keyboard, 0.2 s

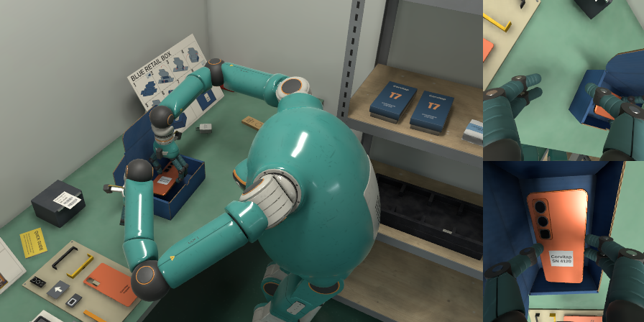R -250 1117 1302, 1 100 1, 90 0 -43, 61, tips 0 -39 143, 12 39 144, -12 39 144. L -346 1075 1097, -31 89 34, 3 -34 94, 65, tips 0 41 141, 12 -40 142, -12 -40 142. Base. Camera 1201, 0 63 78, 100 1 0

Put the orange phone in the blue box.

R> a4 f41 x15
